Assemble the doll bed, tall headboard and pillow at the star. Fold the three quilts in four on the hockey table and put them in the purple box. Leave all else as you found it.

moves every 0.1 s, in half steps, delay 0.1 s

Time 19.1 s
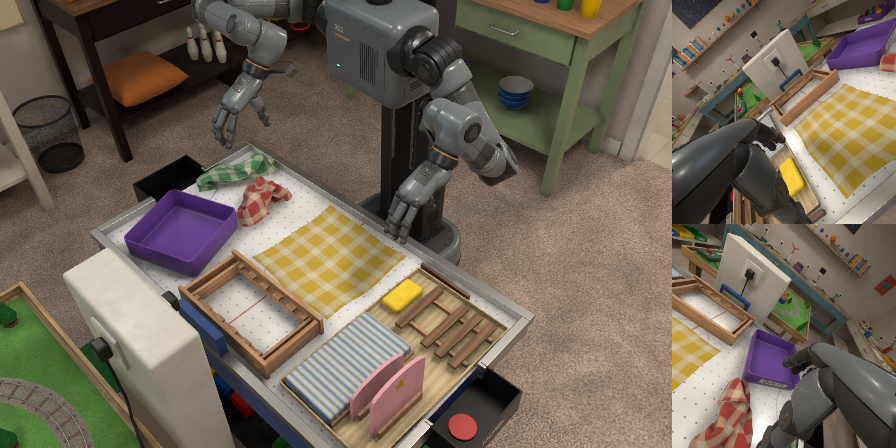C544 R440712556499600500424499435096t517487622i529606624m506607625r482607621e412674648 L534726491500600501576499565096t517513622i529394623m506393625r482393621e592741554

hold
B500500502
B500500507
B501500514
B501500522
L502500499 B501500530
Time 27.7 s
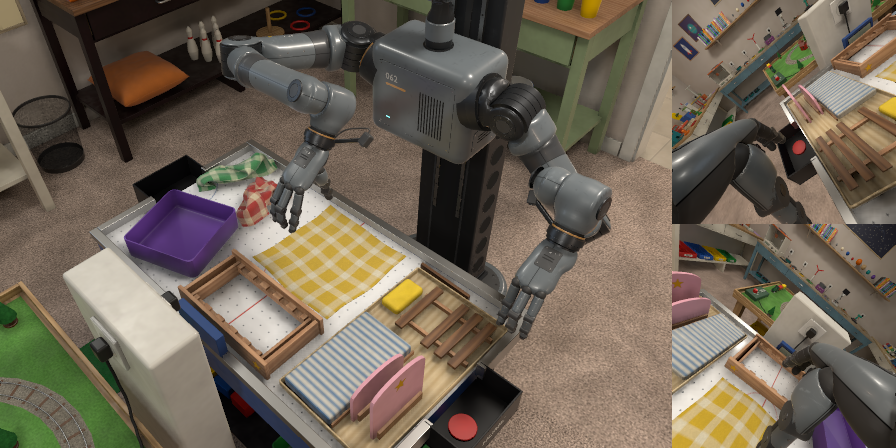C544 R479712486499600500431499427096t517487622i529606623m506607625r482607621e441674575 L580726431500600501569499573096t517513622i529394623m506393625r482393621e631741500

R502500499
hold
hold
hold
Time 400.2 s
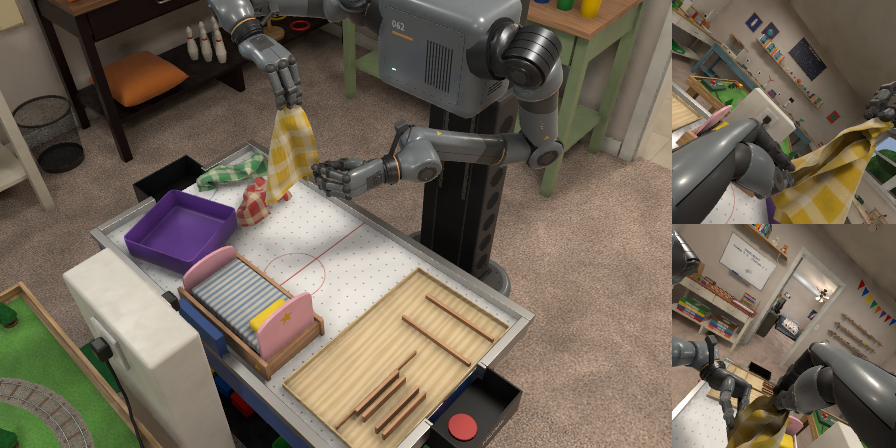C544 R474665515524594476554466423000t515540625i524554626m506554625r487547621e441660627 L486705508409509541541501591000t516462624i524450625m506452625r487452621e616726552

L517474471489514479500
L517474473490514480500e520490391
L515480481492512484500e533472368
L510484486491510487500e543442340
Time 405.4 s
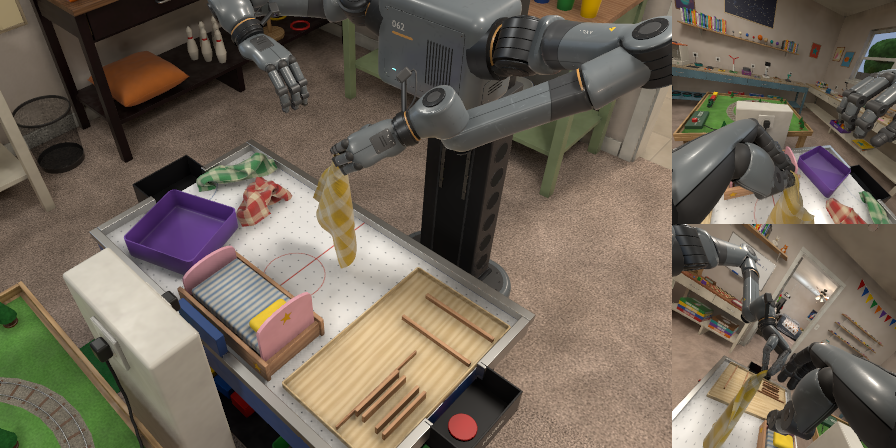C544 R474665515524594476554466423040t517519624i526575625m506575625r485575621e441660627 L497682491446566553571503570000t516462624i524450625m506452625r487453621e626625476

R489504513498508492500 L497496499
R480508522496512488500 L496492500
R474510527495514487500 L492490502497502499500
R467514533494518480500e526492568 L489488501496502497500
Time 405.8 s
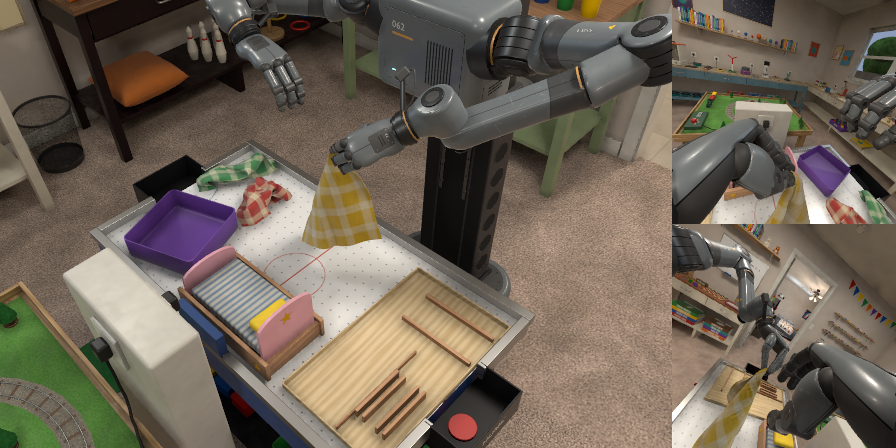C544 R472665518528592473548462421040t517519624i526575625m506575625r485575621e443661632 L496681491447566553572502570000t516462624i524450625m506452625r487453621e625624476

R463518537494522476500 L488488499495502496500
R464520535494524476500 L490486498495502496500
R468524530494524476500 L490484498496502497500
R474530520497518472500 L490484498496502497500
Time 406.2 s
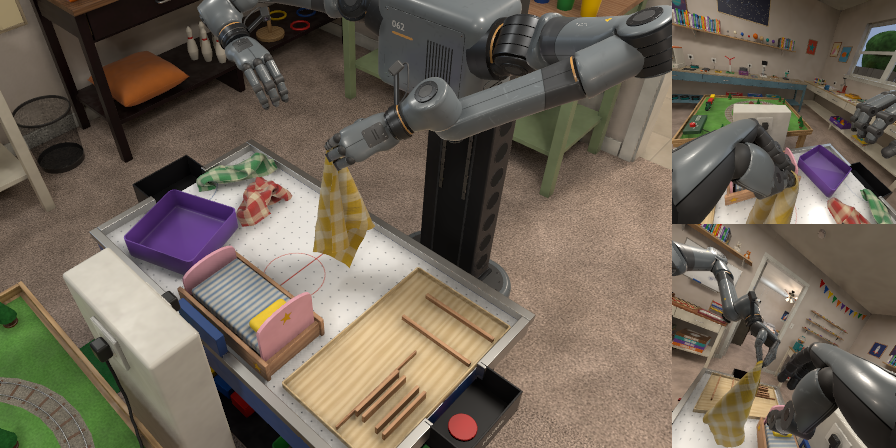C544 R464669525537586464528453417040t517519624i526575625m506575625r485575621e450659647 L494678491450569552573502568000t516462624i524450625m506452625r487453621e622620476

R480534513500514470500 L490486498495502496500
R484538504502514470500 L488488499
R488542499503512467500 L488486499498502496500
R490544498503512467500 L488484499496502497500
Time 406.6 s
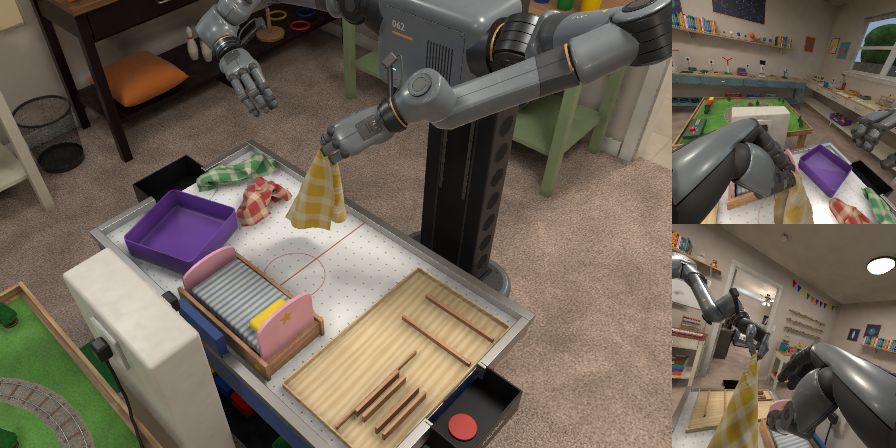C544 R460677527551575457504448415040t517519624i526575625m506575625r485575621e454666653 L491675491452572551574502567000t516462624i524450625m506452625r487453621e619615477

R490544498503514467500e512544505 L488486499495502496500
R490544498501514468500e513548504 L488486499495502496500
R492544497502512470500 L488486499496502497500
R492544497502512470500 L488486499496502497500
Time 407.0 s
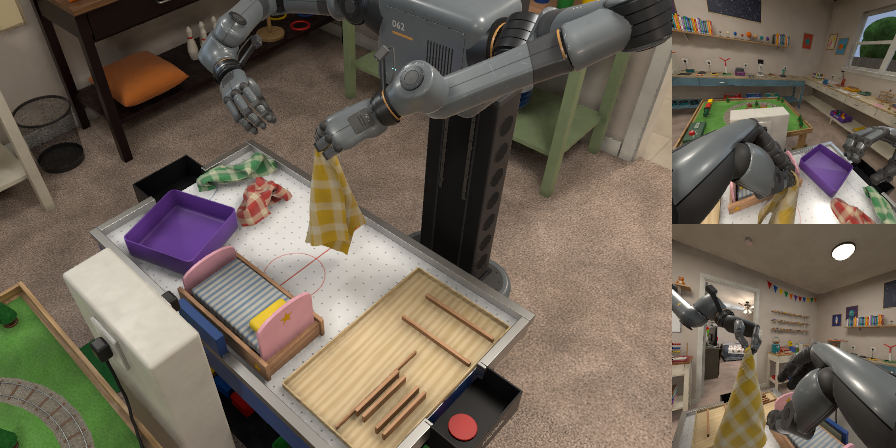C544 R459684527563563454486451414040t517519624i526575625m506575625r485575621e456673654 L489672490455574550575502566000t516462624i524450625m506452625r487453621e616610479

R492542497502512470500 L490484498496504497500
R492544497503514467500e519544501 L490484498496504497500
R492544497503514467500e523550501 L488486499495502496500
R493544499502512470500 L488486499497502495500
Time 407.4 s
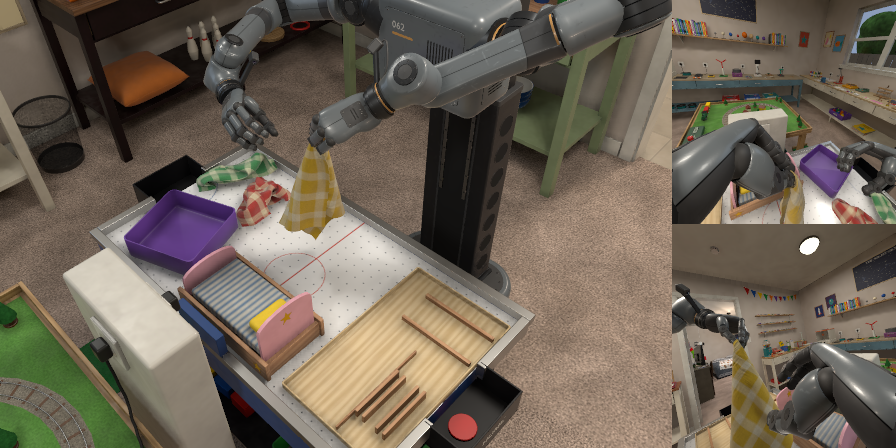C544 R457695526572545448464460416040t517519624i526575625m506575625r485575621e461684655 L487669490458577549577502564000t516462624i524450625m506452625r487453621e611603483

R492544497502512470500 L488486499497502495500e481476516
R492544497501514468500 L487486498496502497500
R492544497501514468500e525538500 L489486497496502497500
R495542498502514470500e529542499 L490484498496502497500
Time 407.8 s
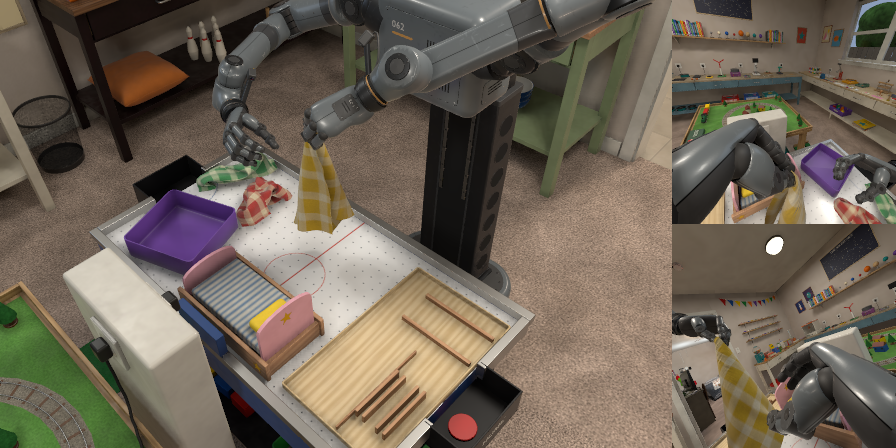C544 R455702525576531442450470419040t517519624i526575625m506575625r485575621e464690655 L484666490461579548578501562000t516462624i524450625m506452625r487453621e608600485

R495544498504512469500e526538498 L489484501495502496500
R495544498504512469500e523530497 L489486501495502496500
R493544499502512470500e521524498 L490486498496502497500e495510487
R495538498501512472500 L489488497496502497500e498514483
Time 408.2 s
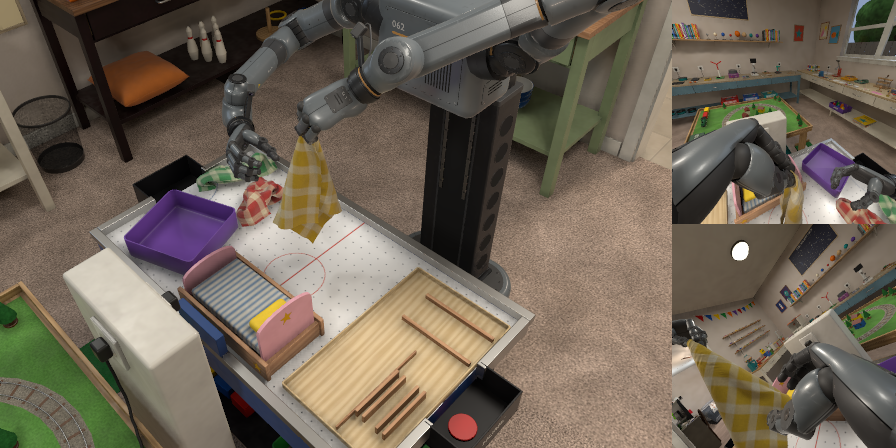C544 R454711524575514436437485423040t517519624i526575625m506575625r485575621e469698654 L482663490464581546579500561000t516462624i524450625m506452625r487453621e606598486

R496532497501510477500e521524496 L492490497498502496500e495512487
R497522499501508484500e521522496 L496492500499502498500e497508490
R498516501501504488500e517518498 L496494502e500508491
Re508510498 L498496501
